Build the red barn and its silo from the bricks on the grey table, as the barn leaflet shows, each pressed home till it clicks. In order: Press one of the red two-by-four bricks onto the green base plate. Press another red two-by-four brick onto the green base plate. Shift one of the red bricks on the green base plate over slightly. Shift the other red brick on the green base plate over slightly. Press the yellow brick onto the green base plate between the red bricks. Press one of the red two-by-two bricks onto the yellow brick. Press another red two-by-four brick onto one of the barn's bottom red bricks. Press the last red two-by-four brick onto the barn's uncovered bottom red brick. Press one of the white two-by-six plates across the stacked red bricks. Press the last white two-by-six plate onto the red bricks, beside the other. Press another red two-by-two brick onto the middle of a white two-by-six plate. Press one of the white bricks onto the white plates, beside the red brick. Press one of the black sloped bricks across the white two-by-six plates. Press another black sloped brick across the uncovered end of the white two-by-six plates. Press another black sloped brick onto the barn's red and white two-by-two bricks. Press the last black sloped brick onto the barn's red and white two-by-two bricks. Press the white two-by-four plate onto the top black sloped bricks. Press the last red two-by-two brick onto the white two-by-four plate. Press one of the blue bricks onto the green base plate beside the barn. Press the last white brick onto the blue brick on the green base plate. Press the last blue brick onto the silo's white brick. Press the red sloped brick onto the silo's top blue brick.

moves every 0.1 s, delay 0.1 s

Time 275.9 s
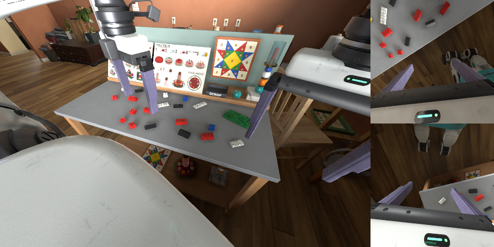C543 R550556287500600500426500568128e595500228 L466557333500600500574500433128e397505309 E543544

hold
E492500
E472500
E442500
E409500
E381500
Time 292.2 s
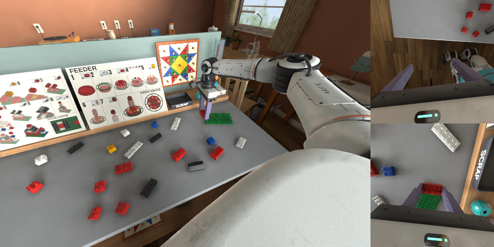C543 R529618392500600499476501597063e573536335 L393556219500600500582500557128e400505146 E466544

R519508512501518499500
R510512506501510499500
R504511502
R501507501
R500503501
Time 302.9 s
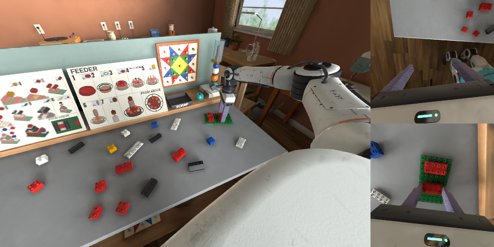C543 R554626396500600500500500600063e585539332 L393557219500600500582500557128e401505147 E466544

R500500500
hold
hold
R499497500
R498483499500499500500
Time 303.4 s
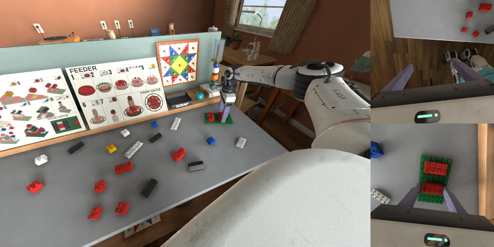C543 R554626395500600500500500600074e586539330 L393556219500600500582500557128e401505146 E466544

R493469496500498500500
R475468485499494500500e503485497
R456475474499489500500e498486500
R448480471500488500500
R449482471500488500500
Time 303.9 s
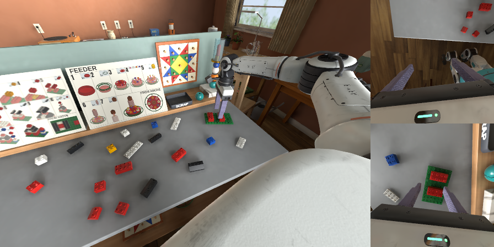C543 R544613389500600500491500600074e587533329 L393556219500600500582500557128e400505146 E466544

R450484471499488500500
R450486472499488500500
R449486472499488501500
R450486472499489501500e475489507
R455488474500489500500
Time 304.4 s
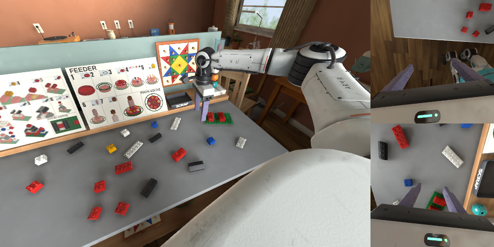C543 R516604374500600500469500595074e579529333 L393556219500600500582500557128e401505146 E466544

R461490477500490500500
R471493483499493501500
R480496488499496501500
R490498494500498500500
hold
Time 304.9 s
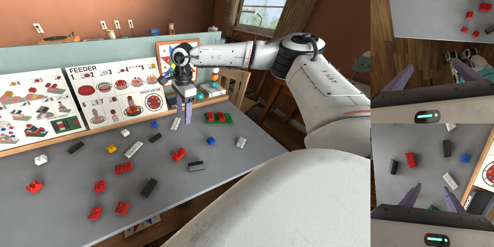C543 R498599363500600500455500589074e567526335 L393556219500600500582500557128e401505146 E466544

hold
hold
hold
hold
B500500497
B500500492
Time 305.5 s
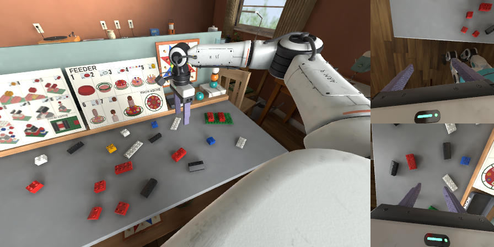C543 R497599362500600500454500589074e567525335 L393556219500600500582500557128e401505146 E466544

B500500485
B500500479
B500500472
B500500467
R501500500 L500500501 B500500461
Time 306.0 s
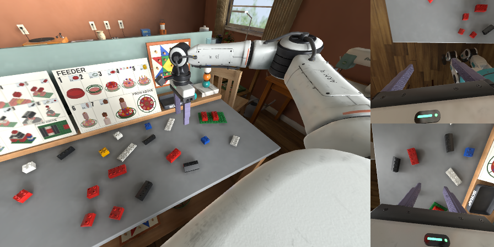C543 R497599362500600500454500589074e567525335 L393556219500600500582500557128e401505146 E466544

B500500456
B500500451
B500500446
B500500441
R501501501 B500500436
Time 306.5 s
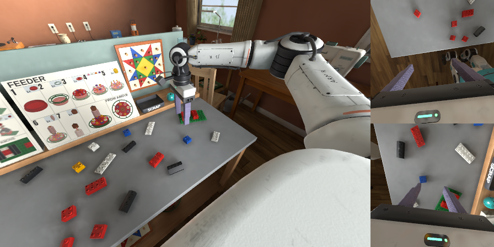C543 R497599362500600500454500589074e567525335 L392556219500600500582500557128e401505146 E466544

B500500432
R501500500 B500500429
L500500501 B500500426
B500500423
B500500421
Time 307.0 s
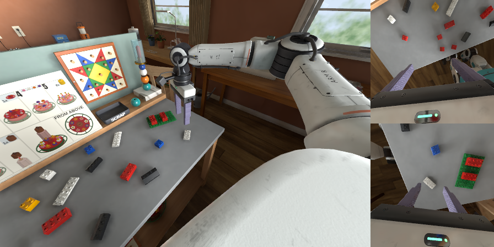C543 R497599362500600500454500589074e567525335 L392556219500600500582500557128e401504146 E466544

B500500419
B500500417
B500500416
B500500415
B500500415
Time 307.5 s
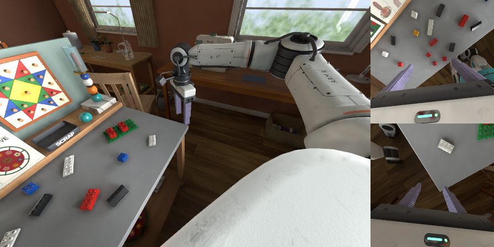C543 R497599362500600500454500589074e567525335 L392556219500600500582500557128e401504146 E466544

B500500415
B500500416
B500500418
B500500420
B500500421
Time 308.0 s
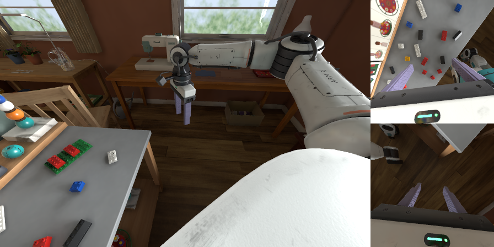C544 R497599362500600500454500589074e567525335 L392556219500600500582500557128e401504146 E466544

B500500423
B500500427
B500500431
B500500434
B500500438
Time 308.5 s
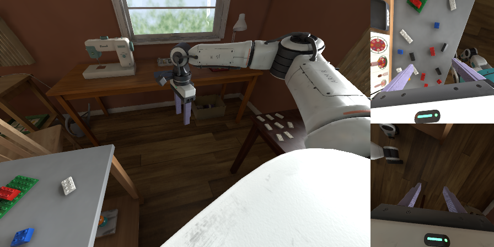C544 R497599362500600500454500589074e567525335 L392556219500600500582500557128e401504146 E466544

B500500442
L500500499 B500500447
R499500500 B500500452
B500500458
B500500463
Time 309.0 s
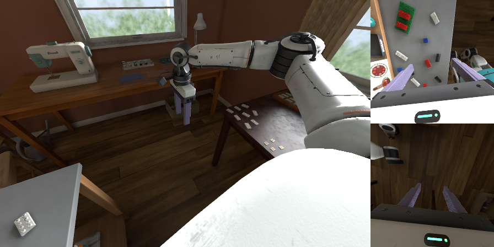C543 R497599362500600500454500589074e567525335 L392556219500600500582500557128e401505146 E466544

B500500469
B500500475
B500500481
R499500500 L500500499 B500500487
B500500493
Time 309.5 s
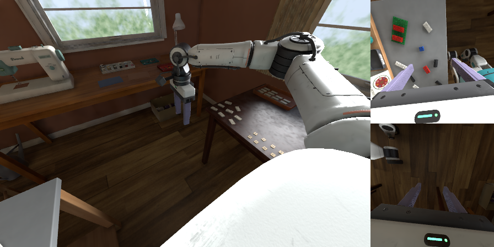C543 R497599362500600500454500589074e567526335 L392556219500600500582500557128e401505146 E466544

B502500498
B510500500
B521500500
B532500500
B541500500
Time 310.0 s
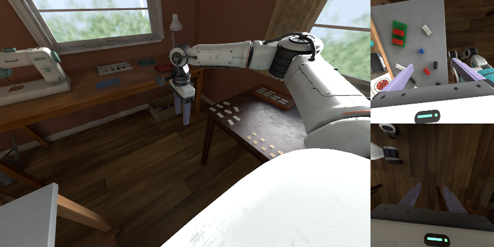C543 R497599362500600500454500589074e566526336 L392556219500600500582500557128e400505146 E466544

B549500500
B556500500
B562500500
R499501500 B565500500
B566500500
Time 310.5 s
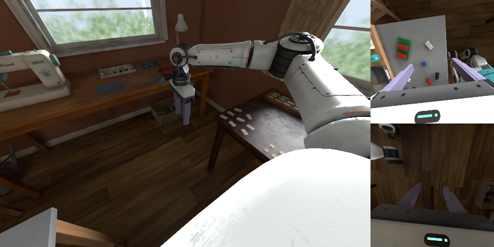C543 R497599362500600500454500589074e567525335 L392556219500600500582500557128e400505146 E466544

B566500500
B564500500
B561500500
B555500500
B548500500
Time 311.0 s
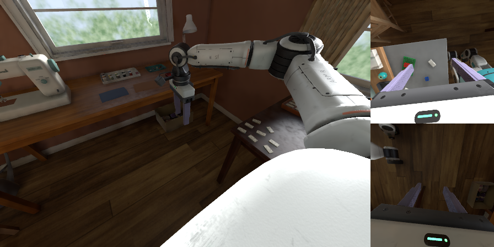C544 R497599362500600500454500589074e567525335 L393556219500600500582500557128e401505145 E466544

B539500499
B530500499
B519500500
B508500501
B501500503
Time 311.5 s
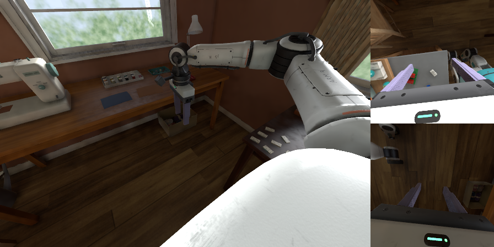C544 R497599362500600500454501589074e567525335 L393556219500600500582500557128e401505145 E466544

B499500509
B500500518
B501500526
R499500500 L500500499 B501500534
L500500499 B500500541
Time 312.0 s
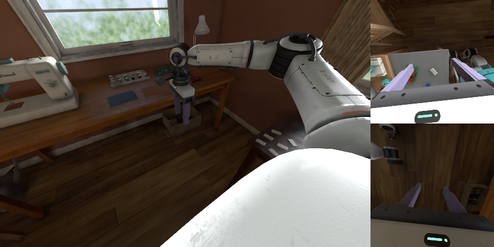C544 R497599362500600500454500589074e566525335 L393556219500600500582500557128e401505146 E466544

B500500548
B500500554
R499500500 B500500560
L500500499 B500500566
B500500570
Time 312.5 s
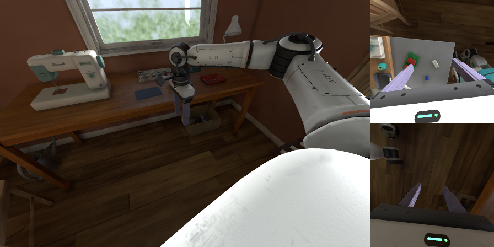C544 R496599362500600500454500589074e566525335 L393556218500600500582500557128e401505145 E466544

B500500574
B500500577
B500500580
R499500500 B500500582
B500500583
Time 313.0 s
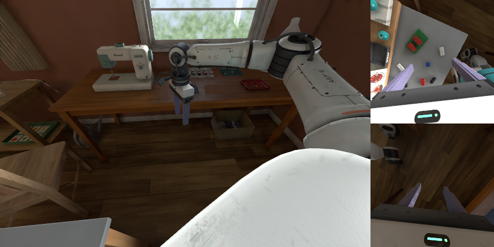C544 R496599362500600500454500589074e566525335 L393556218500600500582500557128e401506145 E466544

B500500582
B500500581
B500500580
B500500578
B500500575
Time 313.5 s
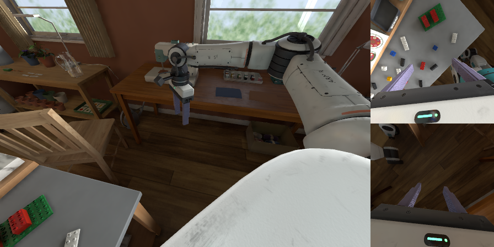C543 R496599362500600500454500589074e566526335 L393556218500600500582500557128e401506145 E466544

B500500571
B500500566
R501499500 B500500561
B500500556
B500500549
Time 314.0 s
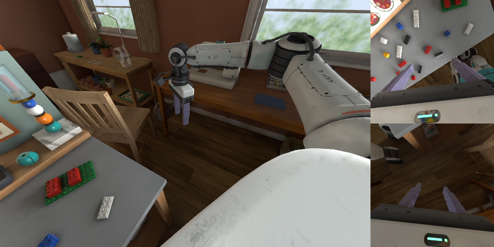C543 R496599362500600500454500589074e566525335 L393556218500600500582500557128e401506145 E466544

B500500542
B500500535
R501501500 L500500501 B500500527
B500500519
B500500511
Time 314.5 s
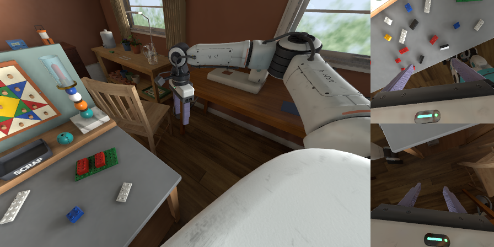C543 R496599362500600500454500589074e566525335 L393556218500600500582500557128e401505145 E466544

R501500500
hold
hold
hold
hold
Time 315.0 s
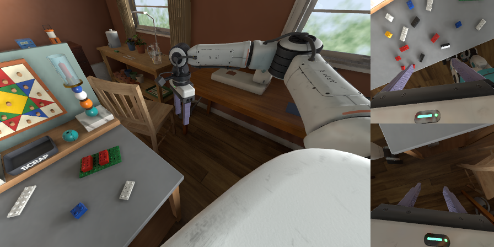C543 R497599362500600500454500589074e566526335 L392556218500600500582500557128e401505145 E466544

E511500
E536500
E570500
E602500
E624500
E632500
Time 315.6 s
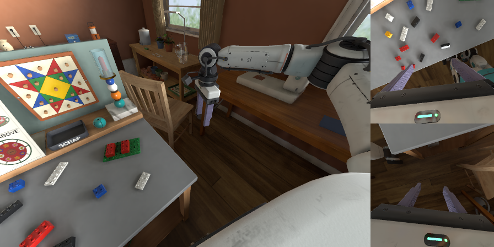C543 R529599359500600500477500597074e590526316 L393556245500600500593500536128e383505172 E479544

E624500
E601500
E567500
hold
hold
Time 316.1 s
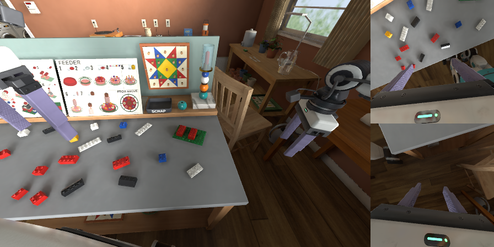C543 R598599320500600500537500593074e624526250 L421556304500600500597500476128e372505250 E514544

hold
hold
hold
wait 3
L500501502500499498500
L500502505500498496500
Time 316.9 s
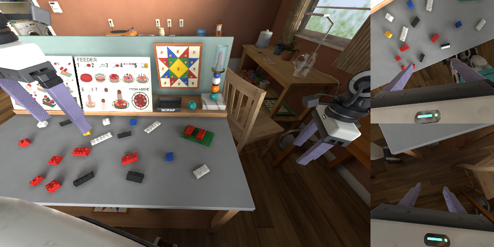C543 R602599315500600500541500591074e625526244 L425556308500600500596500471128e373505256 E517544

L499503508500497494500
L499505510500496493500
L500507513499495491500
L502509516499495489500e493527509
L503511519498495487500e493534512
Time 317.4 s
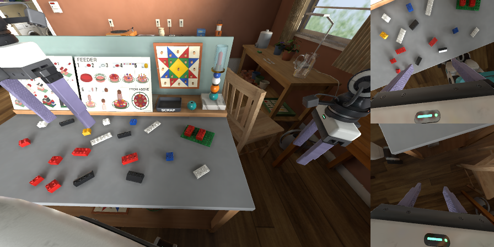C543 R602599315500600500541500591074e624526244 L425559312512599500597488477128e370513258 E517544

L506514522498495487500e496535516
L510517524497495487500e499536519
L514520525496496487500e502537523
L520522526495497487500e506540527
Re500500500 L527524527494499488500e512537532
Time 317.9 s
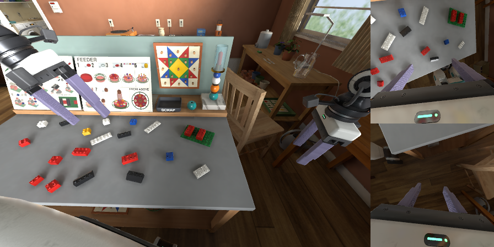C543 R602599315500600500541500591074e625525244 L429567324537593497592463487128e368532267 E517544

L534525528494501490500e518532536
L541523528495502492500e524528539
L546523525495504495500e529523540
L551521522495505497500e533515540
L555518520496506500500e539508542
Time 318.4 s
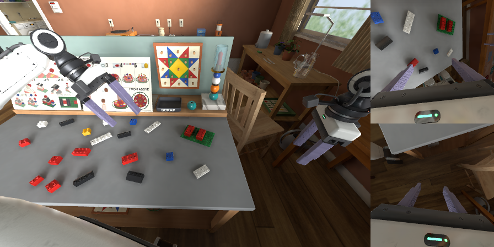C543 R602599315500600500541500591074e625526244 L449580339552584485584446490128e380550287 E517544

L556516518498507503500e543504540
L555513515500508506500e545495537
L552510513502508508500e546488533
L548507512504507509500e547485529
L544504511505507511500e546480523
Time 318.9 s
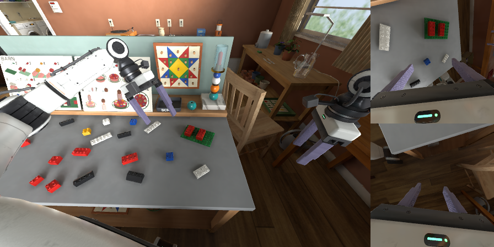C544 R602599315500600500541500591074e625526244 L478588348543587474585452480128e404550309 E517544

L538501511507506512500e545476519
L532498512509505512500e541474514
Re500500500 L527496512509504512500e539475509
L522494512510503511500e535476506
L518492512510503510500e531477503
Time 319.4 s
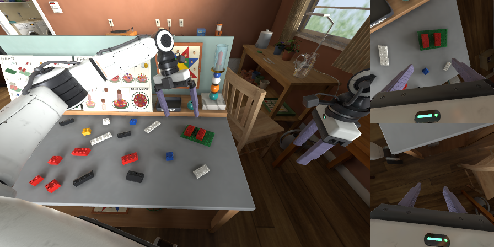C543 R602599315500600500541500591074e625526244 L498588355519596482591476466128e429537319 E517544

L513492511509502509500e527481501
L510491510508502508500e523482499
L507492509507501506500e516485498
L506493507505501504500
L503496504503500502500
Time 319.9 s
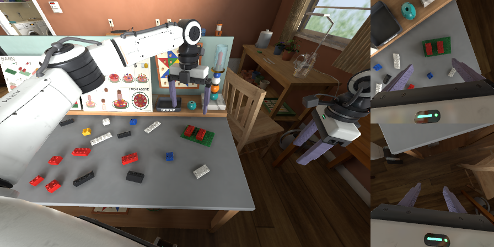C544 R602599315500600500541500591074e624526244 L505584360502600497592497460128e443526319 E517544

L501498501502500501500
L500500500
hold
hold
R491501505501500503500 L500507501500500500460
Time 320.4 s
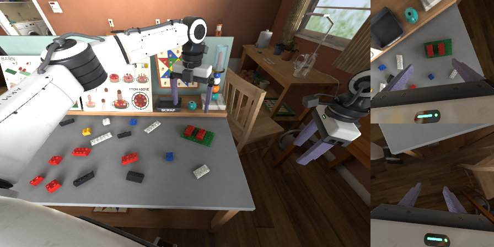C543 R602599315500600500541500591074e625526244 L506582361500600500591500460128e445525319 E517544

R481502510503500507500 L500515502499500500460
R472503515504500510500 L500523503499500500460
R465504518505500512500 L500527504500500500460
R459505522507500514500 L500532505500500500460
R455507525508500515500 L500535505500500500460
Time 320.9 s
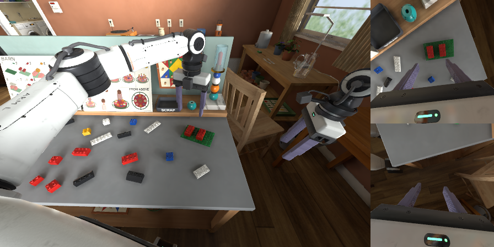C543 R591600321486599505541501591074e623528246 L506591363500600499592500460088e445530320 E517544

R450508527508500517500e494515512 L501536505500500500470e502516500
R446508529508500519500e492517514 L501535506e503515501
R444509530509500520500e491522513 L501532505e503513499
R443510531510500520500 L500529504
R442511532510500521500 L500524503
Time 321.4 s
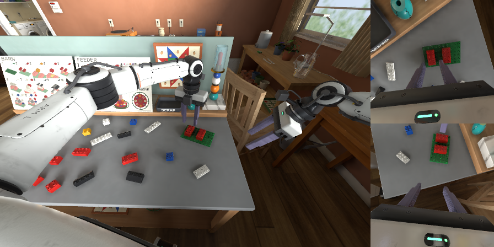C543 R563604336456588519541501591074e620538253 L506610365500600499592500460046e447539320 E517544

R442512532510500521500 L500518503
R444513531510500520500 L500509502
R446513529509500518500 L500503501
R448513527507501514500
R452513526505501509500
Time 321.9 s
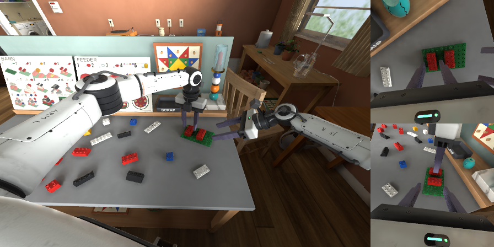C543 R532611353428562531540501592074e608558262 L506618367500600499592500460046e448543320 E517544

R457512524
R462511520
R470508516
R478507512
R488504507
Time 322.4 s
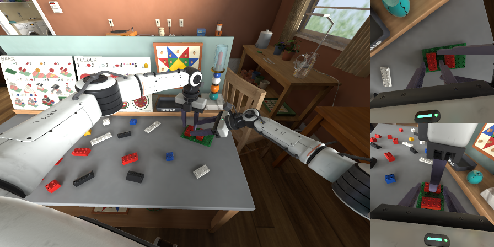C544 R510617364423554534540500592074e588566272 L506618367500600499592500460046e449543320 E517544

hold
hold
R500500500500500500500
hold
hold
